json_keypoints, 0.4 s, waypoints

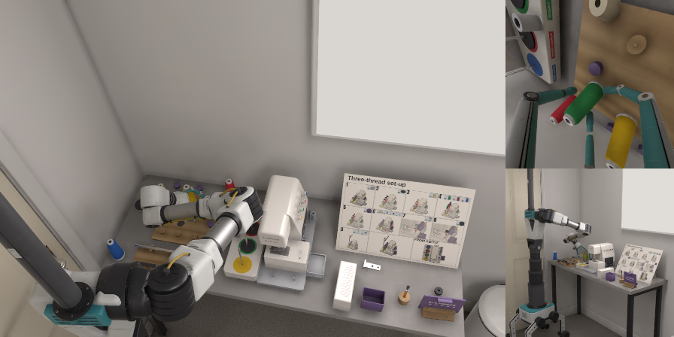R 591 -143 814, 39 -47 -79, 41 86 -31, 59, tips 0 -36 200, 32 19 199, -31 18 200. Base. Camera -418 -512 2281, 63 11 -77, 6 -99 -9
{"arm": {"points": [543.9, -87.0, 909.5, 574.4, -177.1, 826.4, 606.6, -109.0, 802.0], "thumb": [0.0, -35.9, 199.8], "index": [31.7, 18.6, 199.4], "middle": [-30.6, 17.9, 199.8]}, "base": [0.0, 0.0, 0.000]}

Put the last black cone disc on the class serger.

{"arm": {"points": [543.7, -86.6, 931.8, 574.3, -176.8, 848.8, 606.5, -108.6, 824.4], "thumb": [0.0, -35.5, 199.9], "index": [31.3, 18.0, 199.6], "middle": [-30.7, 18.3, 200.4]}, "base": [0.0, -0.1, 0.000]}
